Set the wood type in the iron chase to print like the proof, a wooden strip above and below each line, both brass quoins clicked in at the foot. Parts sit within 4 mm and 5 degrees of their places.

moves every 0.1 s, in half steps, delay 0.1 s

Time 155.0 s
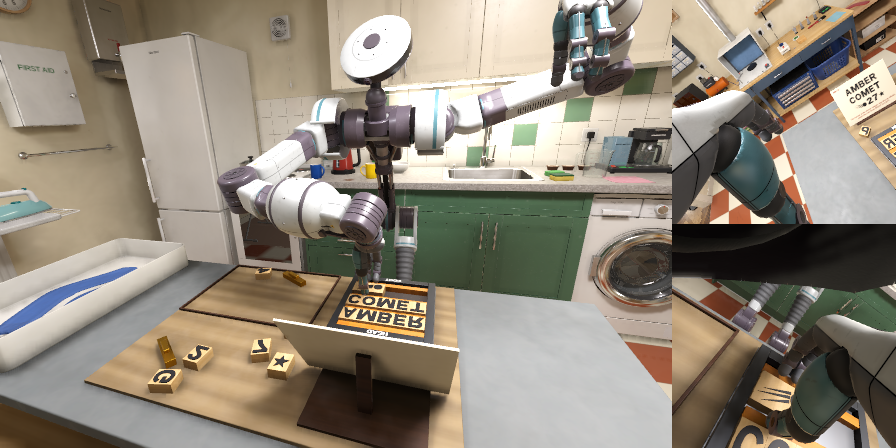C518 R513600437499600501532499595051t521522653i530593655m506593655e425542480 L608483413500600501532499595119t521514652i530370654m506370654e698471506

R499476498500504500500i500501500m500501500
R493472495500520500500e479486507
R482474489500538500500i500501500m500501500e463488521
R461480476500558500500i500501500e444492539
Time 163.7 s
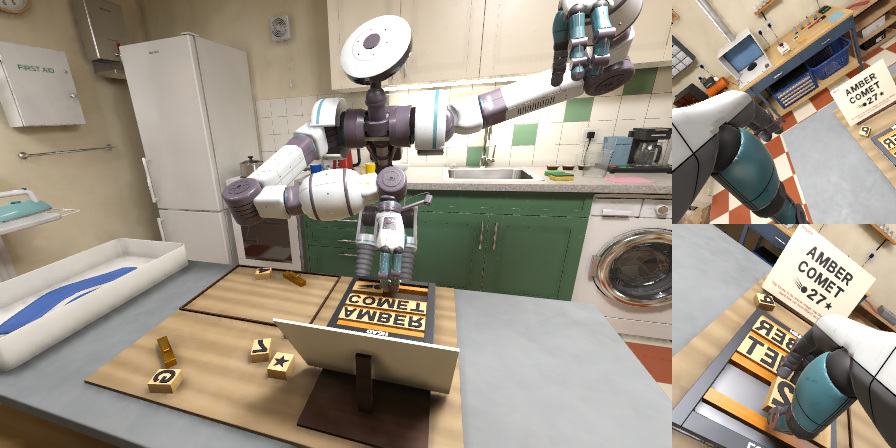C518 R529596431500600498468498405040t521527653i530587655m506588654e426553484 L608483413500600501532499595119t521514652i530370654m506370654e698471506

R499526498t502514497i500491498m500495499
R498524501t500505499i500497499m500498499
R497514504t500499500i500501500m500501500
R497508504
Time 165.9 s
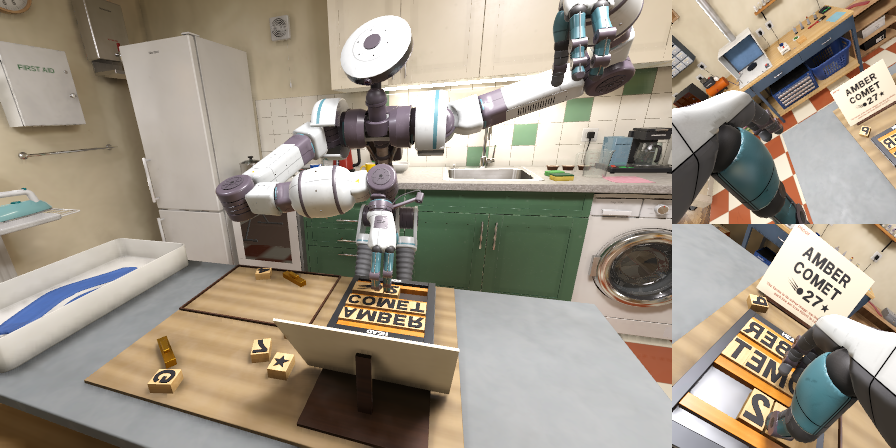C518 R520592426500600498474498403053t521521653i530594655m506595654e415547489 L609483413500600501532499595119t521514652i530370654m506370654e698471506

R405492441500488500500e431466548
R404494439499488498500e436470550
R404496439499488498500e442474548
R402496440499486498500e450474546
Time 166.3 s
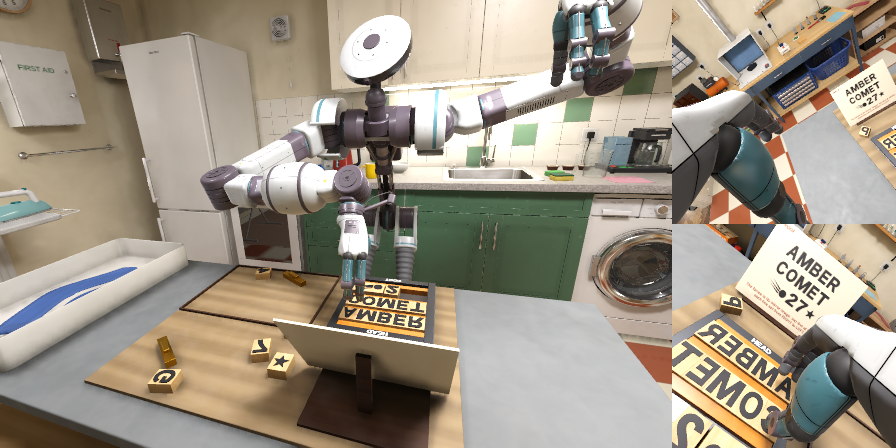C518 R500591414500600499483499402053t521521653i530595655m506595654e402540499 L608483413500600501532499595119t521514652i530370654m506370654e698471506

R405498441498486501500e457478542
R404500439498488501500e463480537
R405504441497488499500e468482534
R404506439499488498500e473484529
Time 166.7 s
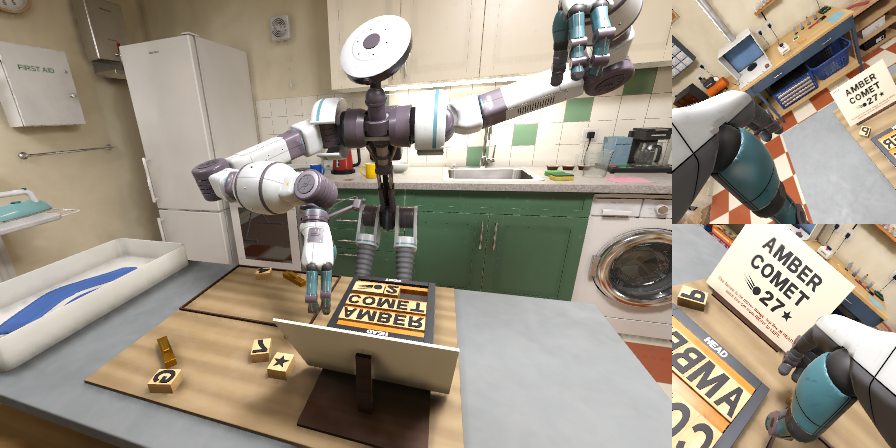C518 R483591403499600499491499400053t521521653i530595655m506595654e396537504 L608483413500600501532499595119t521514652i530370654m506370654e698471506

R407506440497488499500e480486522
R408508442497488499500e485490518
R421508450497486499500e489492513
R437512462498488501500e494496506
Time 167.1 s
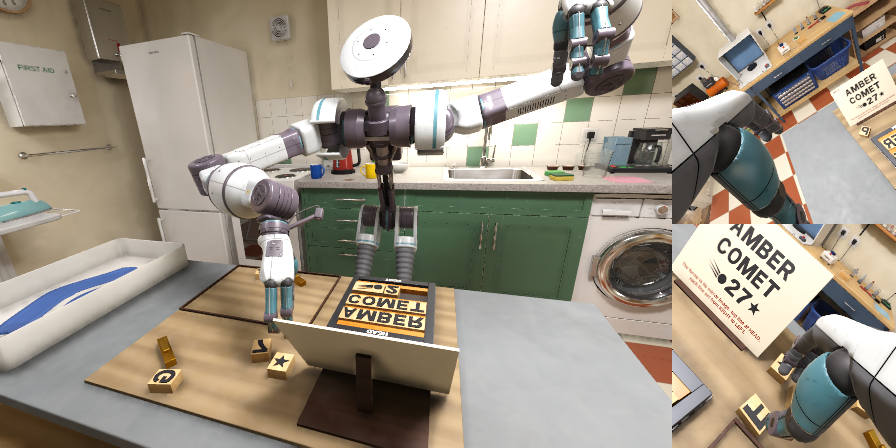C518 R463592390500600498500498400053t521521653i530595655m506595654e392534509 L608483413500600501532499595119t521514652i530370654m506370654e698471506

R460518474498490501500
R478524485500492500500
R490518494
R497508499
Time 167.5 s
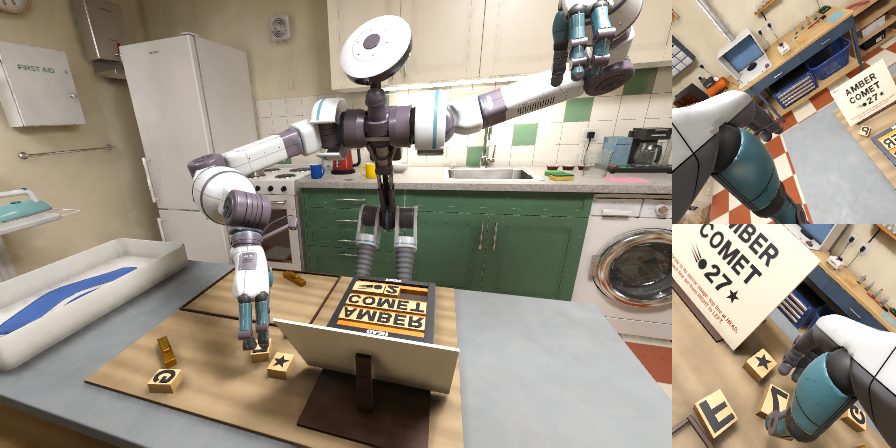C518 R453595384500600498509498400053t521521653i530595655m506595654e391534510 L608483413500600501532499595119t521514652i530370654m506370654e698471506

R500500500
hold
hold
hold
R500510500497500499500
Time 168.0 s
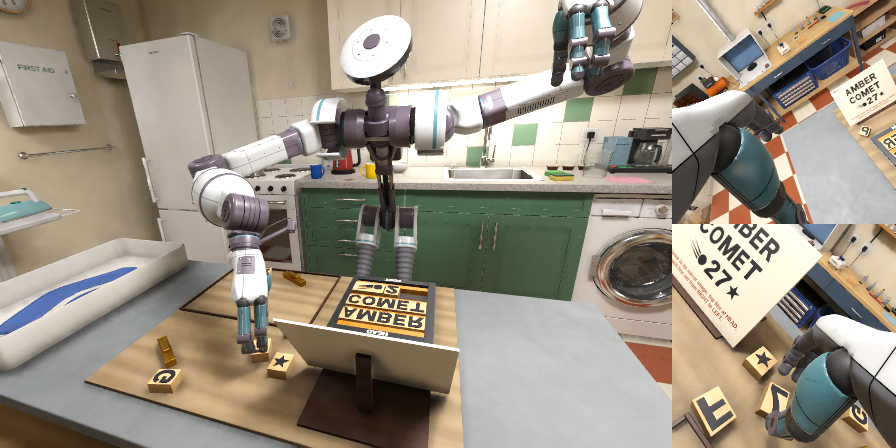C518 R453596384500600498509498400053t521521653i530595655m506595654e391534510 L608483413500600501532499595119t521514652i530370654m506370654e698471506

R500520500
R500528500497500499500
R500526500t500502500i500497500m500499501
R500522500t500506500i500494500m500495501
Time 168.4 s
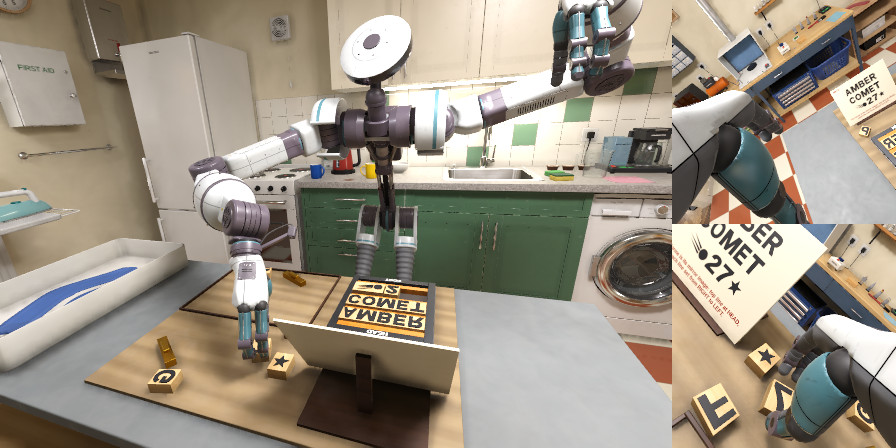C518 R453600384501600496509496400053t521521653i530594655m506595654e391536511 L608483413500600501532499595119t521514652i530370654m506370654e698471506

R500512500m500495500
R500506500t500505500i500494500m500494500
Rt500499500i500499500m500498500
Rt500506499i500495499m500498499
Rt501513497i500491498m500497498
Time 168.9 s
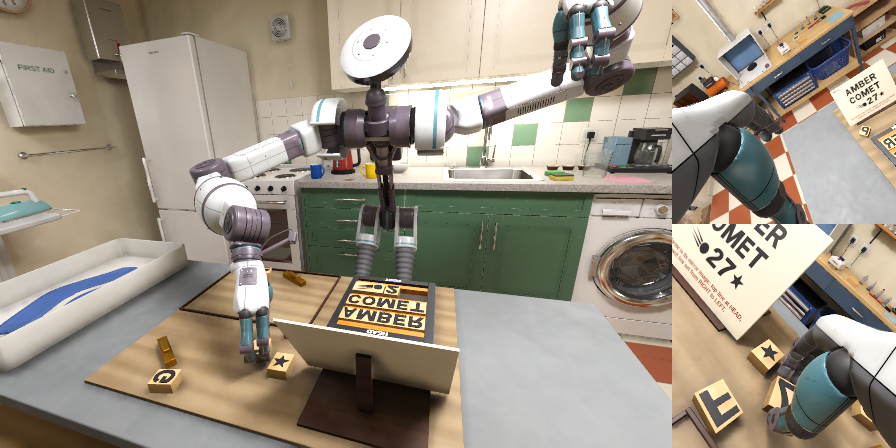C518 R453603384501600496509496400042t521526653i530588655m506589654e392538511 L608483413500600501532499595119t521514652i530370654m506370654e698471506

Rt502518496i500489497m500495498
hold
Rt501517497i500488498m500494499
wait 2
R500498500
hold
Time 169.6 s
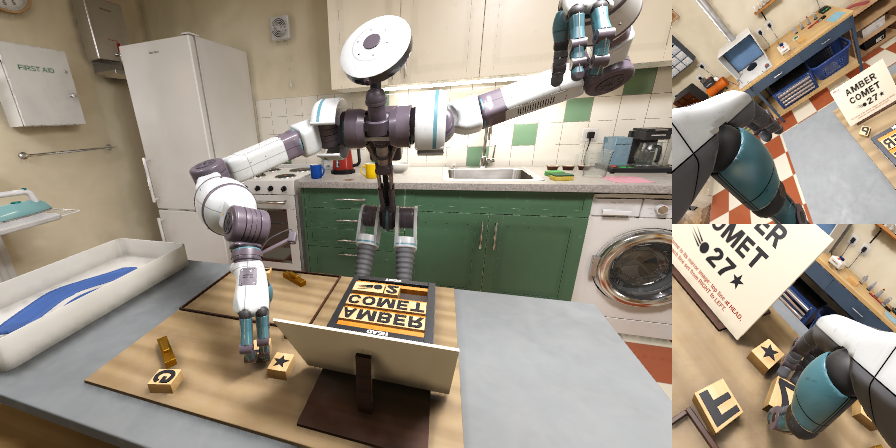C518 R453603384501600496509496400040t521528653i530587655m506588654e392538511 L608483413500600501532499595119t521514652i530370654m506370654e698471506

hold
hold
R500492500
R500482500
R500466500e495478498
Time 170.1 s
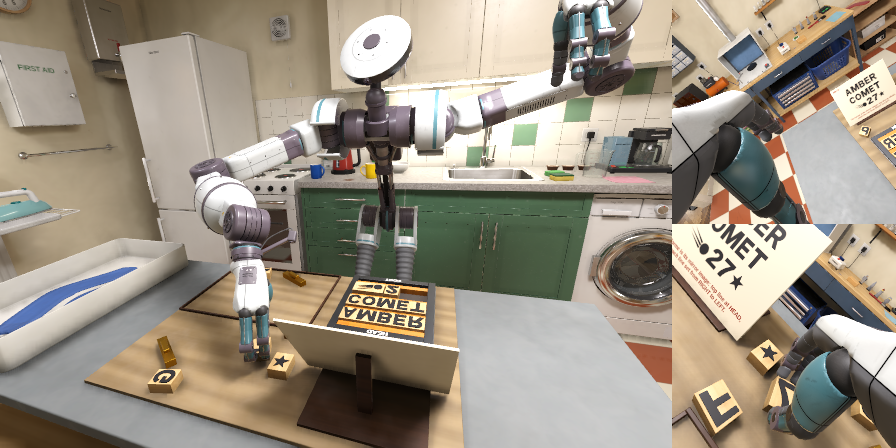C518 R453601384501600496509496400040t521528653i530587655m506588654e392537511 L608483413500600501532499595119t521514652i530370654m506370654e698471506

R501456502
R506460503500504500500
R519478510500506500500
R540488519500508500500
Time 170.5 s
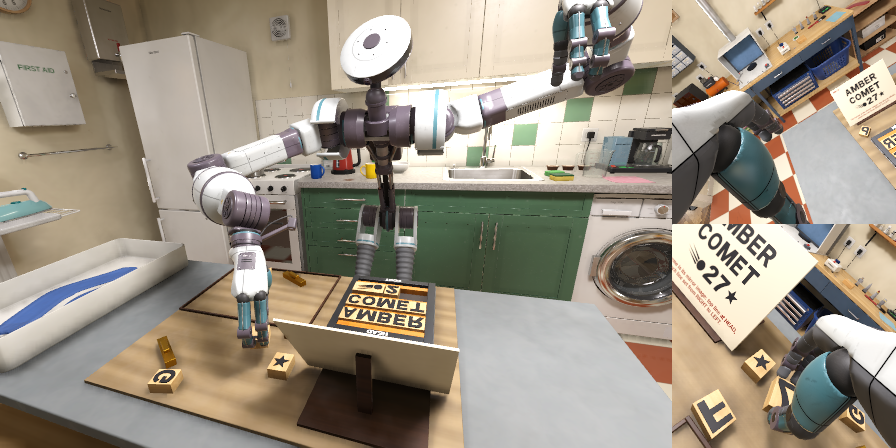C518 R454594385501600496507496400040t521528653i530587655m506588654e391534511 L608483413500600501532499595119t521514652i530370654m506370654e698471506

R561490530500510500500
R578492541501510502500e511506487
R589494549501510502500e516508480
R595496550502512499500e520512475
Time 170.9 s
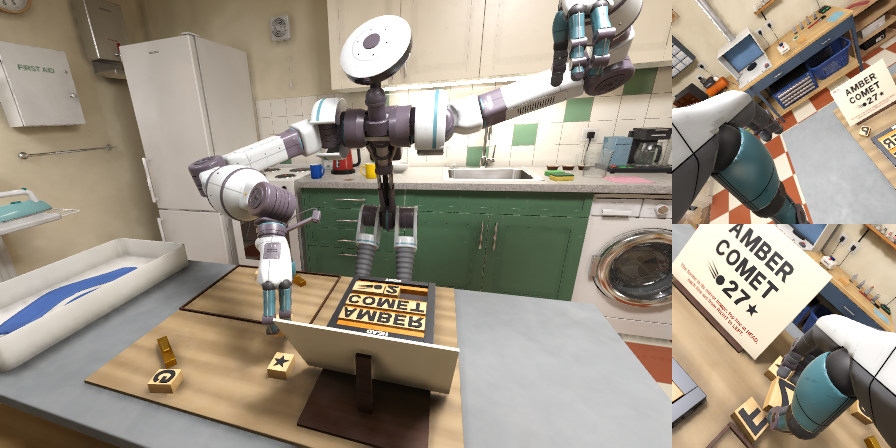C518 R469592393500600495499495400040t521528653i530587655m506588654e393535508 L608483413501600501532499595119t521514652i530370654m506370654e698471506

R597498551502512499500e527518471
R595496547500510500500t503517496i499488497e532516466
R595498550501510502500
R595500550503510501500
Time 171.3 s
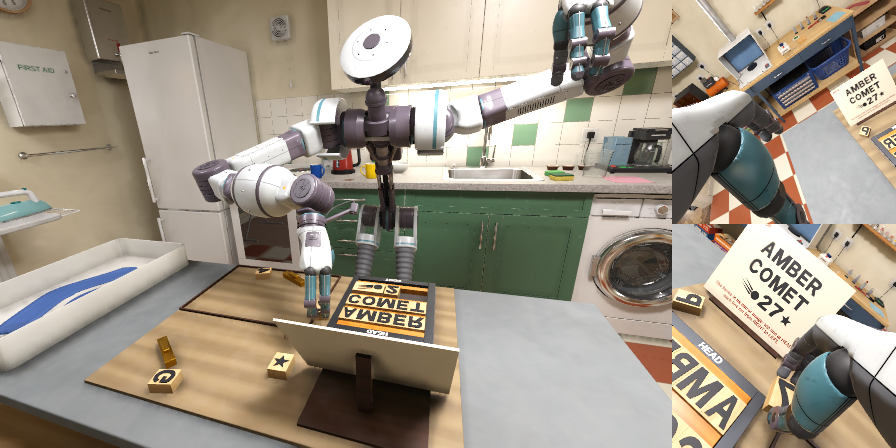C518 R489592403500600496491496401040t522527653i530587655m505588654e399539502 L608483413501600501532499595119t521514652i530370654m506370654e698471506

R596498549503510501500
R596500549501510502500e554520454
R596502549500512500500e558518452
R596502549500512500500e564520450
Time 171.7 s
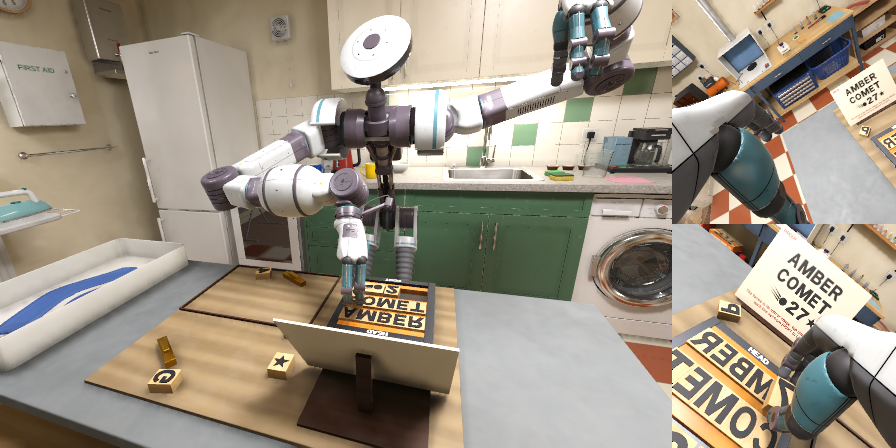C518 R509591413499600496483495402040t522527653i530587655m505588654e410544493 L608483413501600501532499595119t521514652i530370654m506370654e698470506

R595504550503510501500e571526451
R594504548501510502500e576526451
R588506547501510502500e577526454
R574508538501510502500t501518496m501496499e569526464
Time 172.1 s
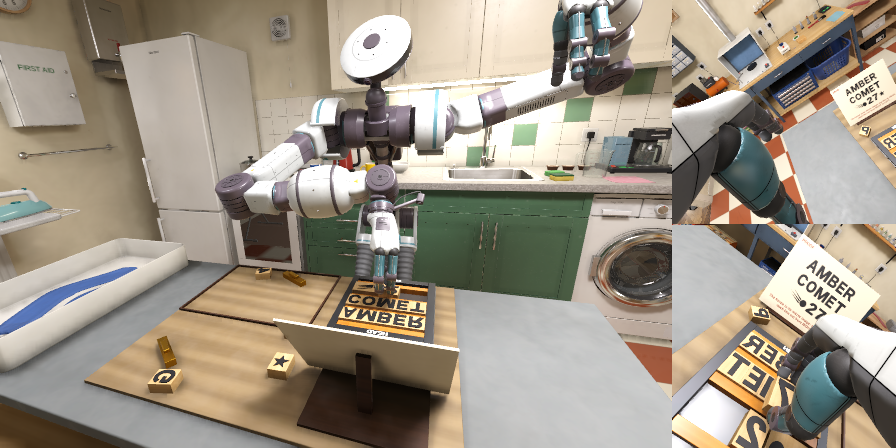C518 R526592422499600496476496403040t522527653i530587655m505588654e421548485 L608483413501600501532499595119t521514652i530370654m506370654e698471506

R557506528500510500500e559522474
R536510519500508500500e541518484
R520512512502506499500e525512491
R507510505e512506498
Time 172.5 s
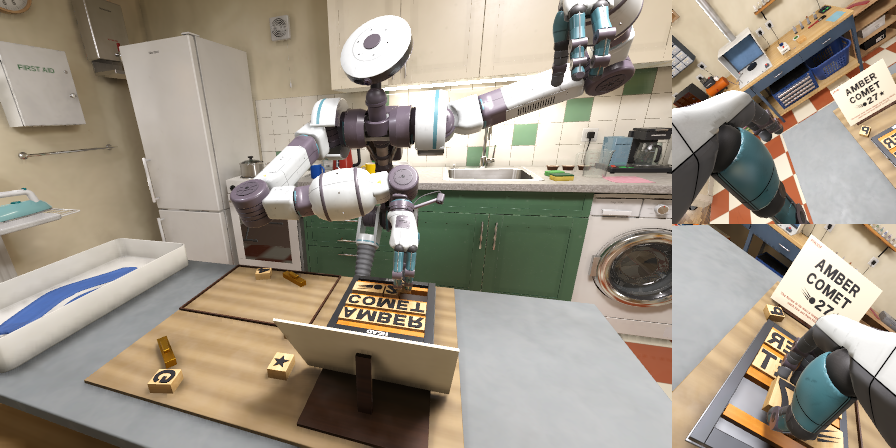C518 R537594428498600496470496405040t522528653i530587655m506588654e433553479 L609483413501600501532499595119t521514652i530370654m506370654e698471506

R503504501
hold
hold
R503504498502500499500
R504508495
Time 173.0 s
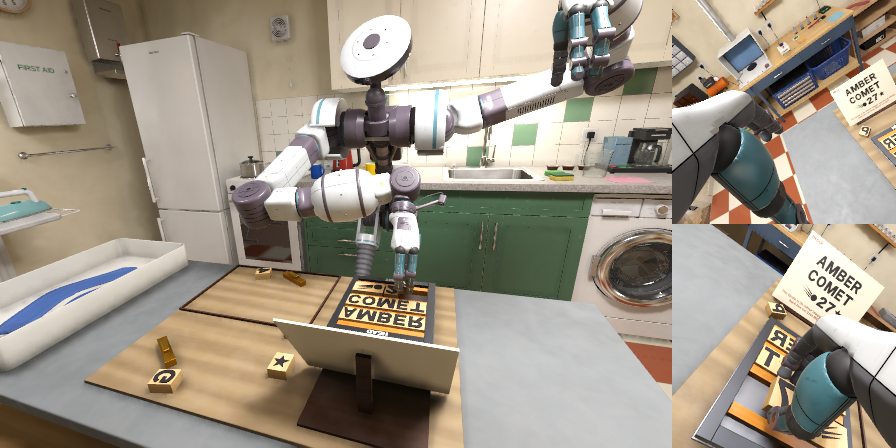C518 R538595428499600496469496405040t522528653i530587655m506588654e434554479 L608483413501600501532499595119t521514652i530370654m506370654e698471506

R504518495502500499500
R502526499t501513498i500491498m500496499
R496524505t500504500i500497500m500499500
R490514506t500499500i500501500m500501500
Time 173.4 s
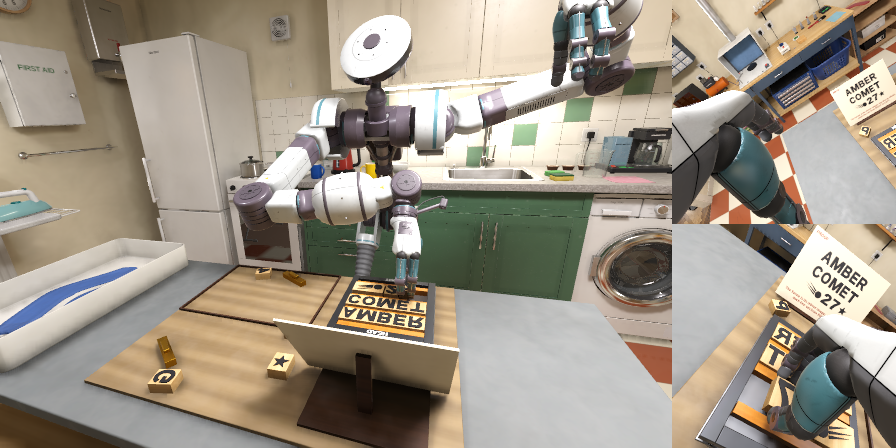C518 R538599427499600498469498405040t522527653i530587655m506588654e435556480 L608483413500600501532499595119t521514652i530370654m506370654e698471506

R491508505500502500500
Ri500501500m500501500
Rt500500499i500501500m500501500
Rt500497500i500503500m500503500
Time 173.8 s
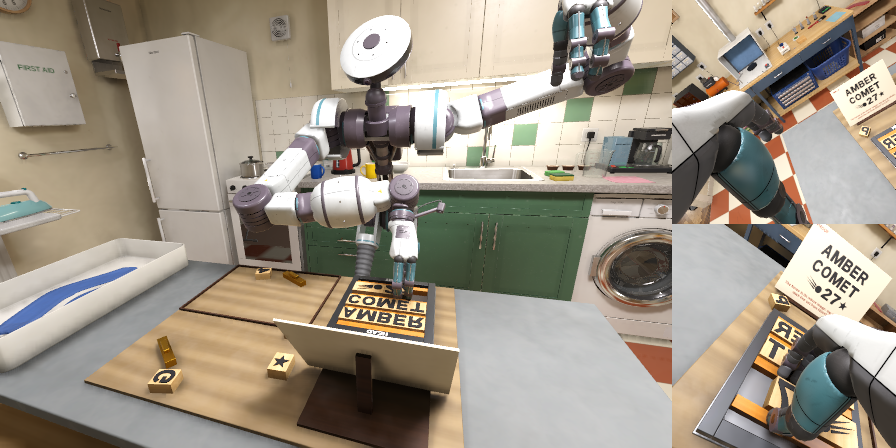C518 R537601428500600498468498405043t521526653i530589655m506590655e434557481 L608483413500600501532499595119t521514652i530370654m506370654e698471506

Rt500496500i500504500m500504500
Rt500495500m500503500
Ri500501500
Rt501500500m500502500
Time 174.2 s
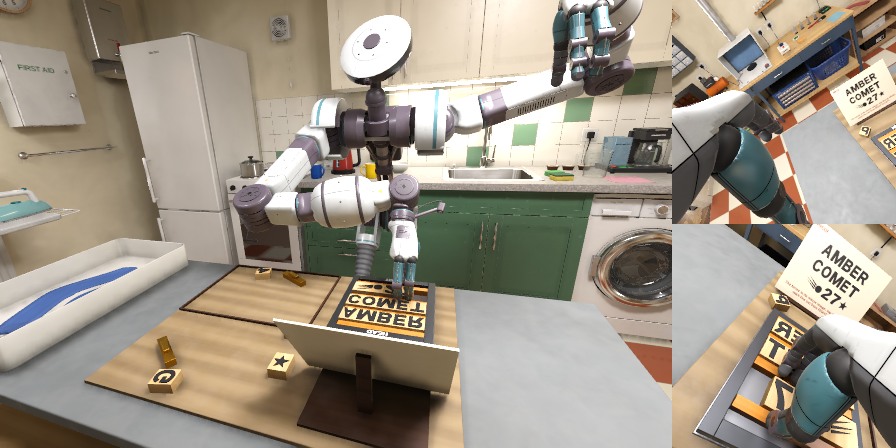C518 R537601428499600498468498405050t521522653i530593655m506592654e434557481 L608483413500600501532499595119t521514652i530370654m506370654e698471506

R500496500t500501500m500503500
R501492502
R501482502t500501500
R498474501t500499500i500502499e498484492
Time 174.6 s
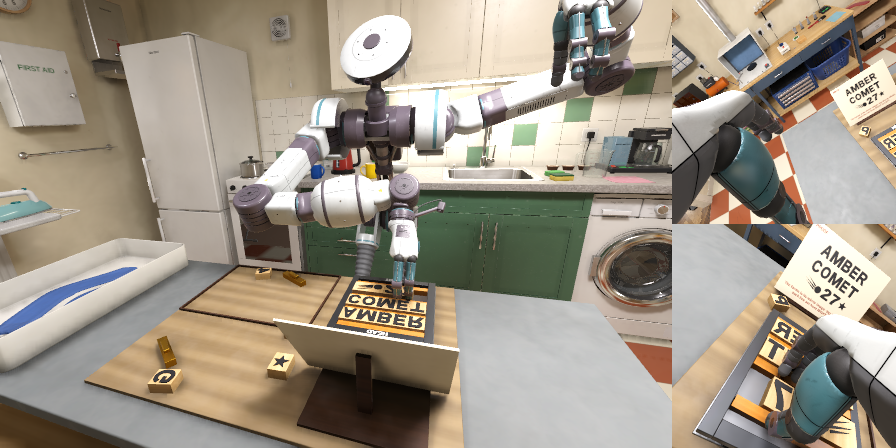C518 R537600429499600498468498405052t522522653i530593655m506595654e434557481 L608483413500600501532499595119t521514652i530370654m506370654e698471506

R491472496500498500500t500499500e490478494
R478474489i500501500
R454480480
R431486472500498500500
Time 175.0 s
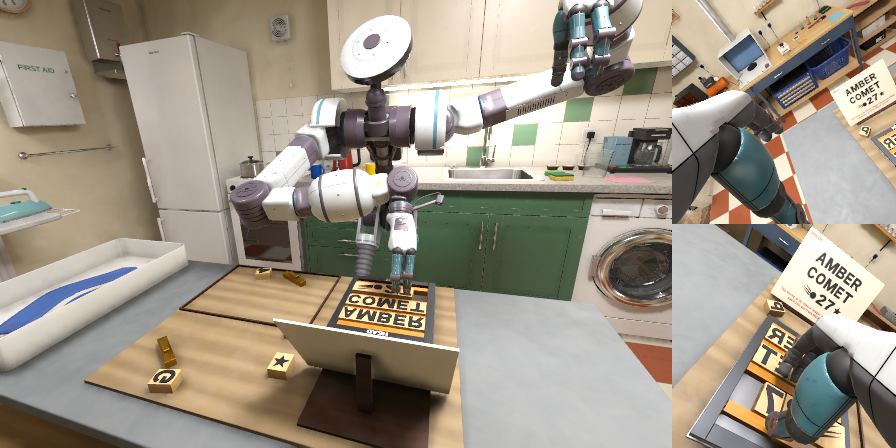C518 R535595428499600498469498405053t521521653i530595654m506595654e432553480 L609483413500600501532499595119t521514652i530370654m506370654e698471506

R410488463e428474536
R400490457500498500500e423468543
R397490452e425470547
R402492452499498498500e432474547
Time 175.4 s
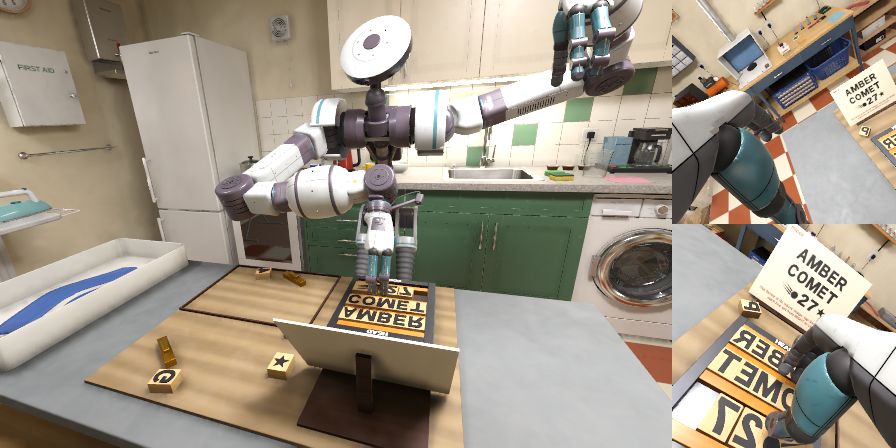C518 R515592419499600498470498405053t521521653i530594655m506595654e415547490 L608483413500600501532499595119t521514652i530370654m506370654e698471506

R406496452e441478542
R409496448498498501500e450478537
R417496446e460480531
R421498446498498501500e469484527
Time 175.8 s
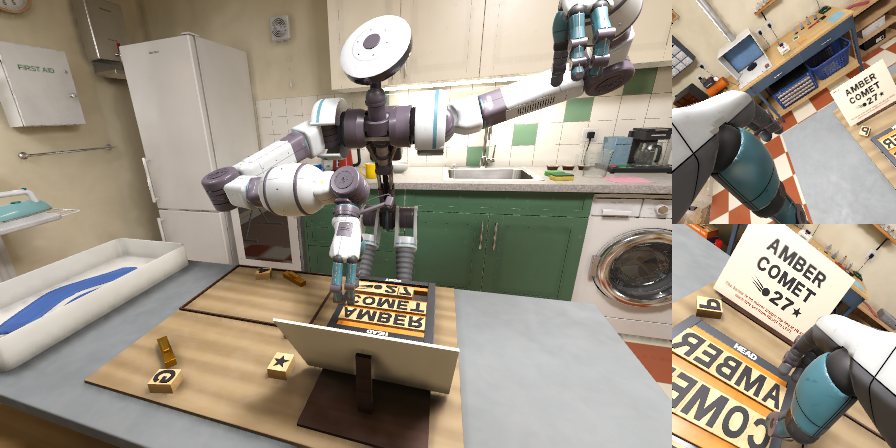C518 R496591409499600498472498404053t521521653i530594655m506595654e404542497 L608483413500600501532499595119t521514652i530370654m506370654e698471506

R429500443e477486520
R435502442499498498500e483488514
R441502439e490490506
R444504437498498501500e496492500
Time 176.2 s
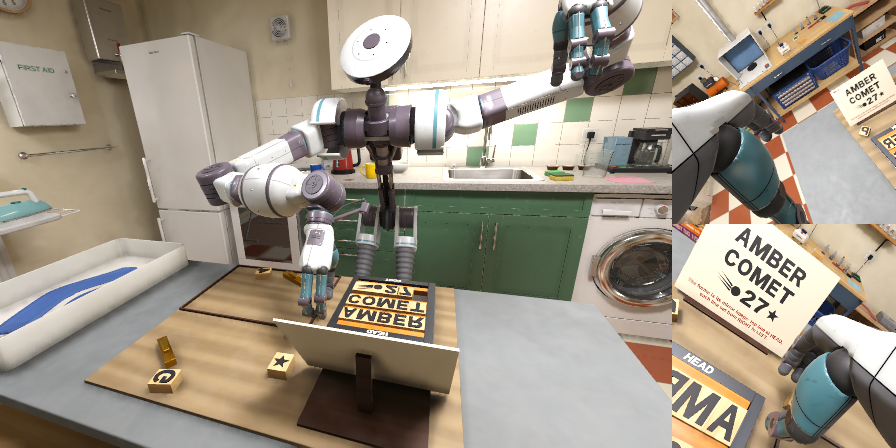C518 R483590399499600498473498404053t521521653i530594655m506595654e401540500 L608483413500600501532499595119t521514652i530370654m506370654e698471506

R450504436498498501500e502494495
R456502433497498499500e506492490
R461508435
R465508437498498501500
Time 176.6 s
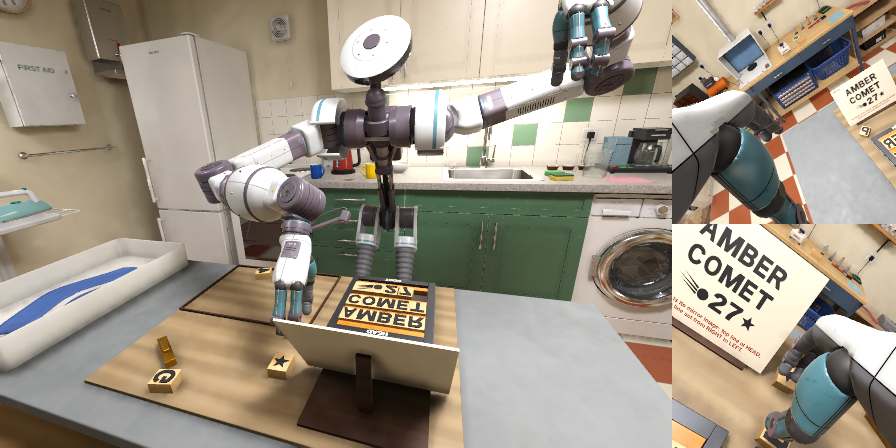C518 R471591384500600498475498403053t521521653i530594655m506595654e402538498 L608483413501600501532499595119t521514652i530370654m506370654e698471506

R472510447498498501500
R480514461
R488520475497498499500
R492522486
